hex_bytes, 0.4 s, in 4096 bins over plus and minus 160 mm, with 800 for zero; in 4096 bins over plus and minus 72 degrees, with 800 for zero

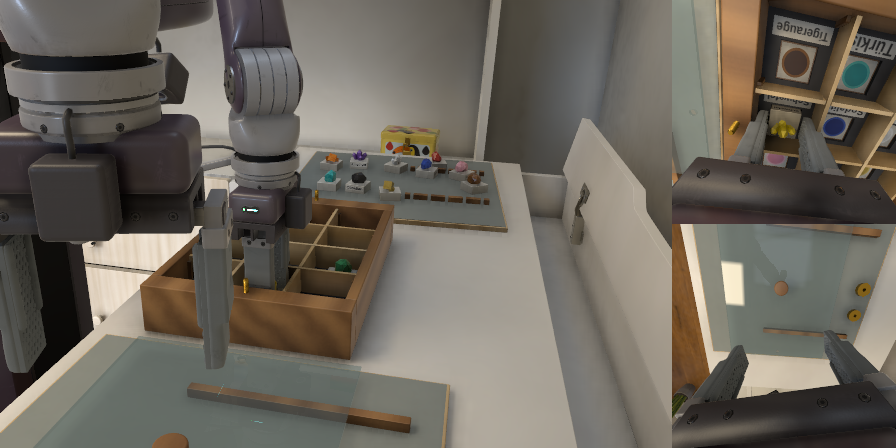R -116 190 299, 0 100 0, 100 0 6, 94. L -68 319 614, 1 100 0, 22 0 98, 40. Base. Camera 361, 1 37 93, 100 -2 0

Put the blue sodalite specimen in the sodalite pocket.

8008008008008008000007F882F5668018007E493C800800800
